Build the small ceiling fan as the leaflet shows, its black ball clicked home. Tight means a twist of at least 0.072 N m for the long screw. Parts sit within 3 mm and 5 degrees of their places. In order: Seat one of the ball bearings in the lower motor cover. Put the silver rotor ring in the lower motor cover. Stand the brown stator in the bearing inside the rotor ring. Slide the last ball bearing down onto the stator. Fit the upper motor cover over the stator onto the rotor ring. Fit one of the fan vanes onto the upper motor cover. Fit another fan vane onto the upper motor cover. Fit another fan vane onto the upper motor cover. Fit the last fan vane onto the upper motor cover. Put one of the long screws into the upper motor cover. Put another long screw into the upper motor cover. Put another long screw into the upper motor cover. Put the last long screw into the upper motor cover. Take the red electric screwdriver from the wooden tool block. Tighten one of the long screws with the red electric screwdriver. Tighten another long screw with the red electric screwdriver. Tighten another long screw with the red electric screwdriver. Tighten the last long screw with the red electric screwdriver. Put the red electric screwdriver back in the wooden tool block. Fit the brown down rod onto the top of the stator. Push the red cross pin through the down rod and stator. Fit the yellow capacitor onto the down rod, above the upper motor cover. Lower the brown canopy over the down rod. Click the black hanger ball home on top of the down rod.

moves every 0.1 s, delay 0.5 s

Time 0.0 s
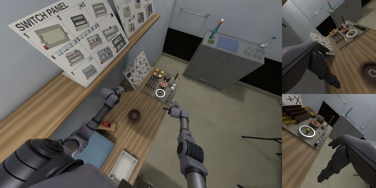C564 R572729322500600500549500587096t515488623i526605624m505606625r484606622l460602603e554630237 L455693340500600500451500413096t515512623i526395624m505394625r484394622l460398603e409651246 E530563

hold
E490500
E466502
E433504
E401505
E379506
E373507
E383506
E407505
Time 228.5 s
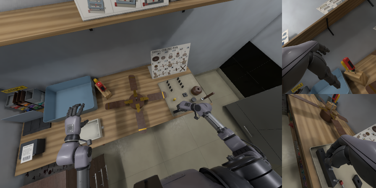C566 R589717304498600497415500552000t515538624i521553625m505554625r489540565l473537559e623630224 L411649281490571570510571430096t515512623i526395624m505394625r484394622l460398603e440647154 E482566

Rr500501497l500500498
hold
Rt500508497r500501498l500501498
R500499500
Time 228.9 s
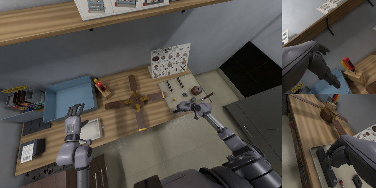C566 R589717304498600497415500552000t515539624i521553626m505554625r489540561l473537556e623630224 L411649281490571570510571430096t515512623i526395624m505394625r484394622l460398603e440647154 E482566

R500494500r500501498l500501498
R500489500
R501488500
R500490500r500501500l500501499
R500495500
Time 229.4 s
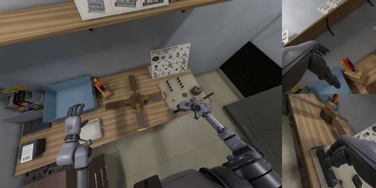C566 R589717304498600497415500552000t515539624i521553626m505554625r488541558l473538553e623630224 L411649281490571570510571430096t515512623i526395624m505394625r484394622l460398603e440647154 E482566

hold
hold
hold
R500490500
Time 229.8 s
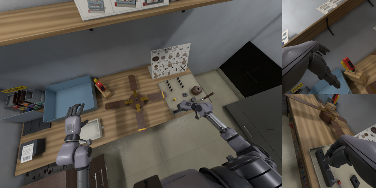C566 R589713304498600497415500552000t515539624i521553626m505554625r488542556l473538552e626627224 L411649281490571570510571430096t515512623i526395624m505394625r484394622l460398603e440647154 E482566

R499480501
R494473504
R484472506
R471478511
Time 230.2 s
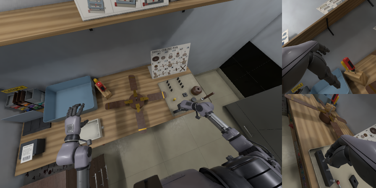C566 R589712304498600497415500552000t515539624i521553626m505554625r488543556l472539551e627626224 L411649281490571570510571430096t515512623i526395624m505394625r484394622l460398603e440647154 E482566

R461486516
R454490519
R455491519
R457491518
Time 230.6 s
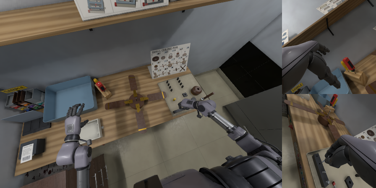C566 R587703305498600497415500552000t515539624i521553626m505554625r488543556l472539551e632620226 L411649281490571570510571430096t515512623i526395624m505394625r484394622l460398603e440647154 E482566

R460491517
R468493513
R478495509
R489497504
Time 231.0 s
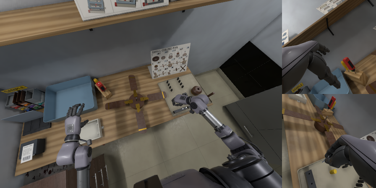C566 R571696311498600497415500552000t515539624i521553626m505554625r488543556l472539551e622631227 L411649281490571570510571430096t515512623i526395624m505394625r484394622l460398603e440647154 E482566

R497499501500501500500
R500500500
hold
hold
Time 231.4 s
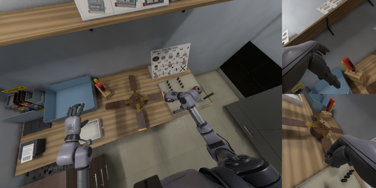C566 R555693318498600497415500552000t515539624i521553626m505554625r488543556l472539551e602645231 L411649281490571570510571430096t515512623i526395624m505394625r484394622l460398603e441647154 E482566

B498504500
B493514501
B486527501
B481539502
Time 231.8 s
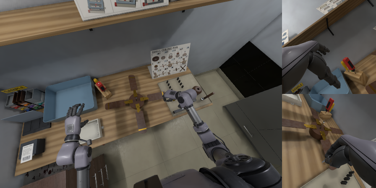C566 R553693319498600497415500553000t515539624i521553626m505554625r488543556l472539551e598647232 L411649281490571570510571430096t515512623i526395624m505394625r484394622l460398603e440647154 E482566

B477547502
B476548502
B478543502
R501500500 B484533501
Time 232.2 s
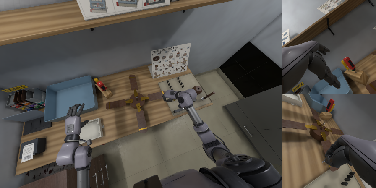C566 R548690325498600497415500553000t515539624i521553626m505554625r488543556l472539551e594645239 L406647287490571570510571430096t515512623i526395624m505394625r484394622l460398603e437645161 E482566

B491518501
hold
hold
hold
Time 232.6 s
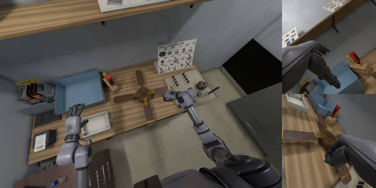C566 R554689317498600497415500553000t515539624i521553626m505554625r488543556l472539551e601643232 L411645280490571570510571430096t515512623i526395624m505394625r484394622l460398603e443643155 E482566

hold
hold
hold
R490500504
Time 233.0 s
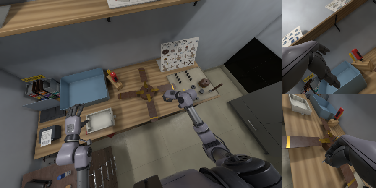C566 R556689319498600497414500552000t515539624i521553626m505554625r488543556l472539551e602644233 L414645280489571570511571430096t515512623i526395624m505394625r484394622l460398603e445643153 E482566

R478500509
R466500514
R460500517
R455500518
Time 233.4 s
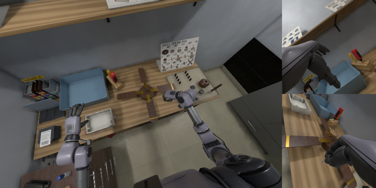C566 R556689319498600497414500552000t515539624i521553626m505554625r488543556l472539551e602644233 L414645280489571570511571430096t515512623i526395624m505394625r484394622l460398603e445644153 E482566

R453501519
R455504518
R459508517
R473512511
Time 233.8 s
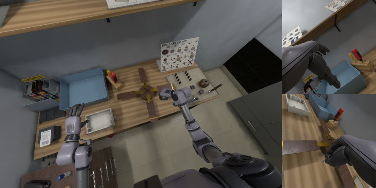C566 R546689323498600497414500552000t515539624i521553626m505554625r488543556l472539551e590648236 L414645280489571570511571430096t515512623i526395624m505394625r484394622l460398603e445644153 E482566

R485514506
R494510502
hold
hold
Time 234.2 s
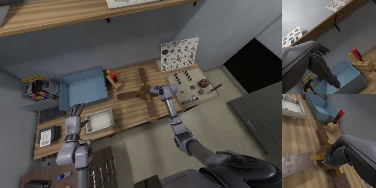C566 R526691331498600496414500552000t515539624i521553626m505554625r488543556l472539551e565650243 L414645280489571570511571430096t515512623i526395624m505394625r484394622l460398603e445644153 E482566

hold
hold
hold
hold
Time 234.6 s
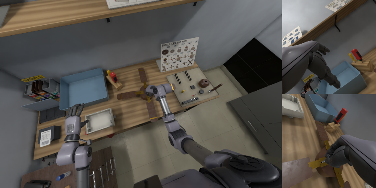C566 R520695333498600497414500552000t515539624i521553626m505554625r488543556l472539551e557648246 L414645280489571570511571430096t515512623i526395624m505394625r484394622l460398603e445644153 E482566

R501500501
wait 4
R498500499
R497501499
R498502499
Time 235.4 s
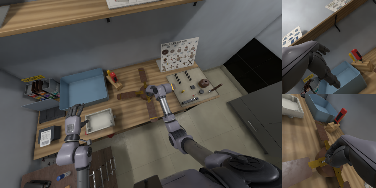C566 R520695334498600497414500552000t515539624i521553626m505554625r488543556l472539551e557648246 L414645280489571570511571430096t515512623i526395624m505394625r484394622l460398603e445644153 E482566

R500503500
R500504500
R500504500
R500504500
R501505500
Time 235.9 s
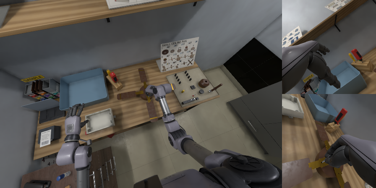C566 R519696333498600497414500552000t515539624i521553626m505554625r488543556l472539551e556648246 L414645280489571570511571430096t515512623i526395624m505394625r484394622l460398603e445644153 E482566

R501505500
R501504500
hold
Rt500507498i500494498l500501500
